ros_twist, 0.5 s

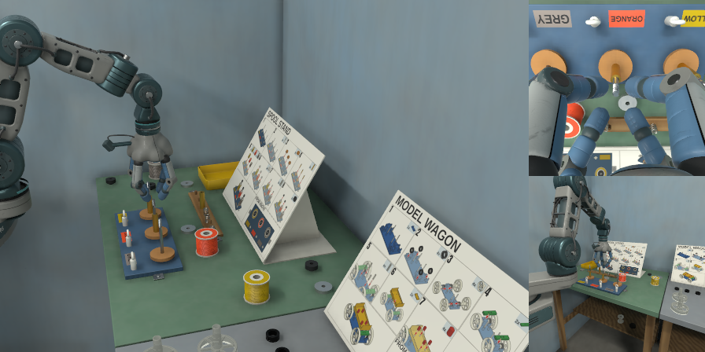R 538 45 939, 0 1 -100, 54 84 1, 32, tips 0 -25 157, 25 0 157, 0 26 157, -26 0 157. Base. Camera 699 -1315 1544, 8 92 -39, 100 -9 0

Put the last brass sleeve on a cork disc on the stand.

twist: {linear: {x: 0.126, y: 0.175, z: -0.001}, angular: {x: -0.01, y: -0.01, z: 0.00}}
gripper: {position: 0.033}
thumb: {thumb_x: 0.000, thumb_y: 0.000, thumb_z: 0.000}
index: {index_x: 0.000, index_y: 0.000, index_z: 0.000}
middle: {middle_x: 0.000, middle_y: 0.000, middle_z: 0.000}
ring: {ring_x: 0.000, ring_y: 0.000, ring_z: 0.000}
cmd_vel: {linear: {x: 0.000, y: 0.000}, angular: {z: 0.000}}
